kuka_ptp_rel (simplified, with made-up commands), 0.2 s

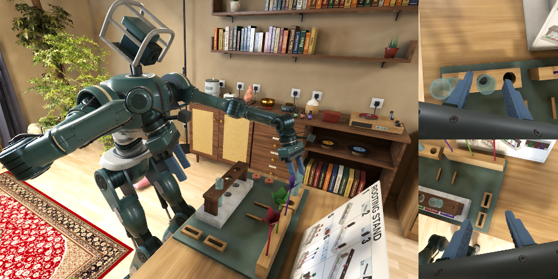R joints 76 67 -51 114 -93 89 17, 471 -281 293, 41 22 -88, 47 -88 0, 54. L joints 76 18 -68 53 -118 70 15, 698 143 133, 42 -13 -90, -29 -96 0, 48. Torso joints 369. Base. Camera 805 -710 616, -47 79 -40, 85 52 2

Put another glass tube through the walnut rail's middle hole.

L: PTP_REL {A1 -0.58, A2 0.01, A3 -0.15, A4 -0.12, A5 -0.18, A6 -0.66, A7 -0.03}
